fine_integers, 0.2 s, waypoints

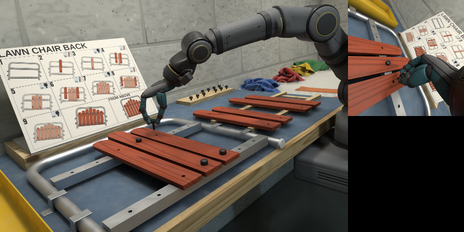R 405 497 82, 8 6 -99, 81 57 11, 8, tips 13 30 104, 20 50 105, 5 50 105. Base. Camera -168 924 289, 73 -63 -27, -67 -73 -10
40542,49747,8231,14219,27457,1465,774,1270,2965,10424,2009,5041,10521,499,4957,10510,0,0,0

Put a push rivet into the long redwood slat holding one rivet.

40407,49599,8031,14247,27403,1472,0,1368,3911,10142,1909,4554,10374,550,4517,10273,-4,-67,-1
